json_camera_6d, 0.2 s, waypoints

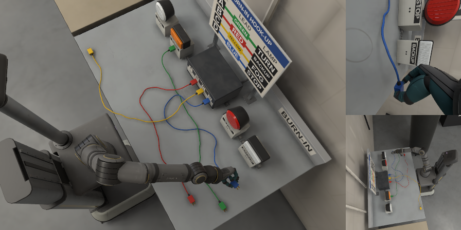R 249 278 1152, 47 73 50, 75 -63 22, 8, tips 13 25 104, 13 54 105, 6 38 53. Base. Camera 1255, 0 -32 -95
{"arm": {"position": [0.249, 0.278, 1.152], "rotation": [-0.470, -0.271, 0.840, 0.748, -0.628, 0.215], "gripper": 0.008, "thumb": [0.013, 0.025, 0.104], "index": [0.013, 0.054, 0.105], "middle": [0.006, 0.038, 0.053]}, "base": [0.000, 0.000, 0.000]}

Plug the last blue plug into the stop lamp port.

{"arm": {"position": [0.207, 0.207, 1.165], "rotation": [-0.664, 0.004, 0.748, 0.333, -0.894, 0.300], "gripper": 0.000, "thumb": [0.015, 0.041, 0.099], "index": [0.016, 0.039, 0.099], "middle": [0.006, 0.038, 0.053]}, "base": [0.000, -0.001, 0.000]}
